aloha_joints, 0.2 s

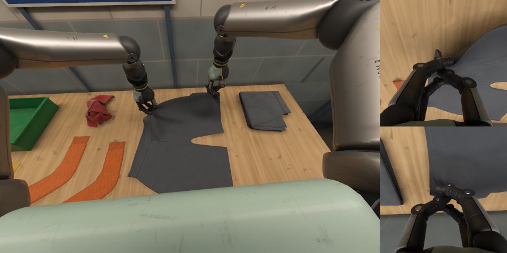R joints 112 21 -121 77 -72 25 54, 629 -179 164, 1 0 -100, 0 100 0, 0, tips 0 6 138, 23 -8 139, 0 18 149, -23 -8 140. L joints 108 26 -119 90 -70 15 -122, 578 166 108, 1 2 -100, -10 -100 -2, 0, tips 0 -5 138, 23 9 139, 0 -17 150, -23 8 140. Torso joints 707. Base. Head -5 57. Camera 126 -6 620, 54 -5 -84, -9 -100 0
[1.879, 0.447, -2.072, 1.576, -1.215, 0.255, -2.129, 0.00, 0.000, -0.005, 0.138, 0.023, 0.009, 0.139, 0.000, -0.017, 0.150, -0.023, 0.008, 0.140, 1.957, 0.370, -2.115, 1.339, -1.260, 0.428, 0.940, 0.00, 0.000, 0.006, 0.138, 0.023, -0.008, 0.139, 0.000, 0.018, 0.149, -0.023, -0.008, 0.140, 0.707, 0.000, 0.000, 0.000, -0.087, 0.994]

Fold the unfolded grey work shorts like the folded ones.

[1.889, 0.455, -2.067, 1.595, -1.224, 0.259, -2.122, 0.00, 0.000, -0.020, 0.127, 0.023, 0.010, 0.139, 0.000, 0.012, 0.137, -0.023, 0.009, 0.139, 1.979, 0.384, -2.112, 1.378, -1.267, 0.435, 0.960, 0.00, 0.000, 0.020, 0.127, 0.023, -0.008, 0.139, 0.000, -0.010, 0.138, -0.023, -0.008, 0.139, 0.708, 0.000, 0.000, 0.000, -0.085, 0.994]
